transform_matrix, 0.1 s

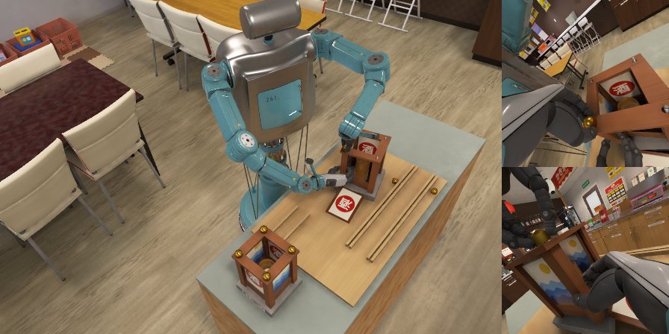R 433 120 932, -56 75 -34, 80 60 -1, 18, tips 15 29 124, 21 62 125, 4 63 125. L 428 126 1055, 1 0 -100, 90 -44 1, 19, tips 14 -30 123, 23 -64 125, 6 -65 125. Base. Camera 1279 -565 2101, -65 22 -73, 42 90 -10
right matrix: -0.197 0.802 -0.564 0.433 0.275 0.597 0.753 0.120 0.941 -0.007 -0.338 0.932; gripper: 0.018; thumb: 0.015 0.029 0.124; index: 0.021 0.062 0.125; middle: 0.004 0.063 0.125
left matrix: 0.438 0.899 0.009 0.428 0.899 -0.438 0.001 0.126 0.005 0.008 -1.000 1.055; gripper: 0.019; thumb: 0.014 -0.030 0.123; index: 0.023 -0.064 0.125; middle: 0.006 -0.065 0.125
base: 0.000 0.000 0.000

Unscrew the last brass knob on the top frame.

right matrix: -0.196 0.803 -0.563 0.433 0.276 0.597 0.753 0.121 0.941 -0.008 -0.339 0.932; gripper: 0.003; thumb: 0.018 0.049 0.117; index: 0.020 0.050 0.121; middle: 0.005 0.055 0.121
left matrix: -0.035 0.999 -0.001 0.429 0.999 0.035 0.003 0.127 0.003 -0.001 -1.000 1.055; gripper: 0.003; thumb: 0.017 -0.044 0.120; index: 0.023 -0.057 0.123; middle: 0.006 -0.058 0.123
